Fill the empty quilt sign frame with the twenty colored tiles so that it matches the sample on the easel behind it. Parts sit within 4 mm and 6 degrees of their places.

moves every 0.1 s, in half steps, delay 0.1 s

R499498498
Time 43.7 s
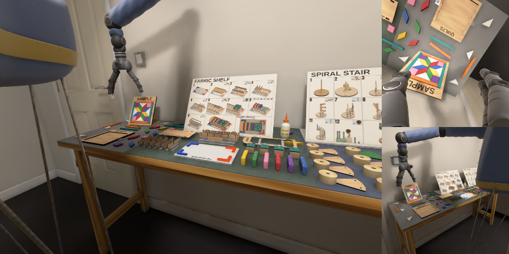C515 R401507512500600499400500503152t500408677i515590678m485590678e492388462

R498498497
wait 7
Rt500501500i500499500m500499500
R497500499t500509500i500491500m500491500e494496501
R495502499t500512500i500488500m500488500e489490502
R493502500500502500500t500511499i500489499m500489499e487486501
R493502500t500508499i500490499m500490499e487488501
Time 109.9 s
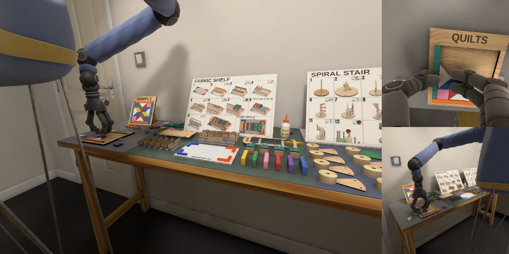C515 R385554461501600500594500465024t500476659i515522660m485523661e478419466

R601470522500454500500
R621480529500446500500
R628492530499442498500
R628500530499440498500e603458463
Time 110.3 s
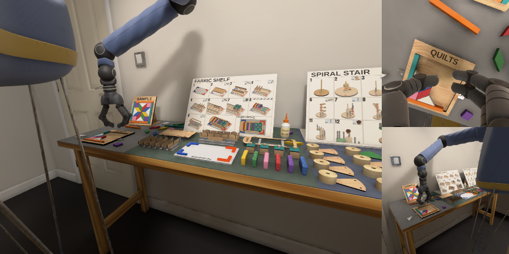C515 R411551467500600501600500505025t500475659i515523660m485524661e500411461

R625506529499442498500
R613520527500446500500
R595534521500456500500
R564538514499470498500e557544471
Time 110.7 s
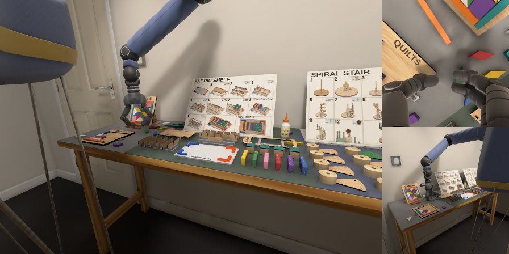C515 R431556472500600500593500538025t500475659i515523660m485524661e518407453

R532534507499484498500e536550482
R512522500e514532492
R500506500
R496500498502500499500
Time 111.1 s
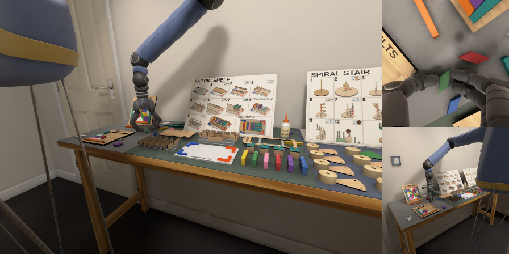C515 R436561474500600500590500544026t500475659i515523660m485524661e522413451

hold
hold
R500498500
hold
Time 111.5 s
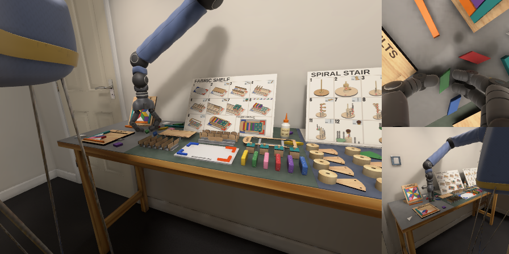C515 R436561473500600500590500544026t500475659i515523660m485524661e522413450

hold
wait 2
R495496496t500507500i500495500m500494499
R494498494
Ri500495500m500494500
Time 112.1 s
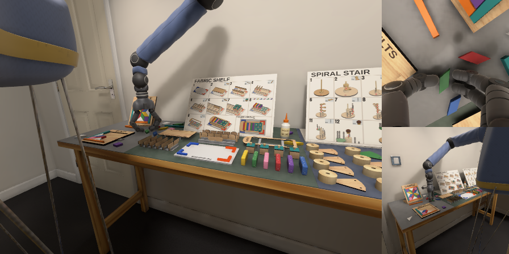C515 R436561473500600500590500544019t500479659i515521660m485521660e522413451

R498498497t500503500i500495500m500495500
Rt500498500i500498500m500501500
Rt500500498i500499499m500499499
Rt500501498m500498499
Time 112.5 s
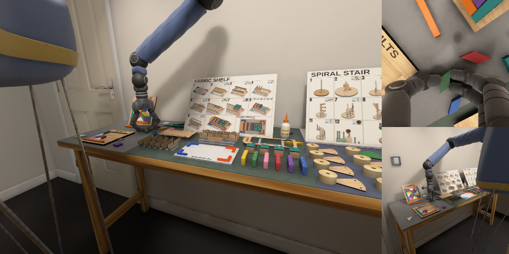C515 R436561473500600500590500544014t500481659i515517660m485518660e522413451

Ri500499499m500498499
Rt500503499i500498499m500497499
Ri500497499
Rt500504499m500496499
